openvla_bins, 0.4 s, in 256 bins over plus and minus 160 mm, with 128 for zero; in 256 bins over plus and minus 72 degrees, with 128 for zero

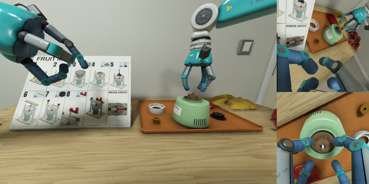R 209 -20 347, 0 97 23, -38 -22 90, 51, tips 0 -32 123, 32 0 123, 0 32 123, -32 0 123. L -127 -61 207, 73 34 60, 40 -92 4, 6, tips 0 0 123, 19 0 91, 0 -19 91, -19 0 91. Base. Camera 207, 0 -97 -24

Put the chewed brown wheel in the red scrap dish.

129 138 130 128 127 128 102 128 128 128 128 128 128 128 128 128 128 128 128 128 128 128 128 128 128 11 128 128 128 128 128 128 128 128 128 128 128 128 128 128 128
